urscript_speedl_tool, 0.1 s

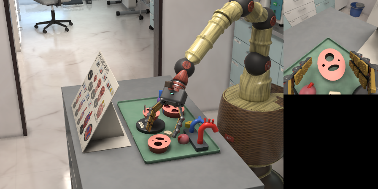R 67 799 1381, -36 68 -63, -87 0 50, 103. Base. Camera 870, 0 42 91, 100 1 0

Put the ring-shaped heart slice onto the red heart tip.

speedl(in_tool([-0.042, -0.004, 0.063, -0.04, 0.02, 0.02]), a=5)
rq_move(56)
set_base([0.000, 0.000, 0.00])
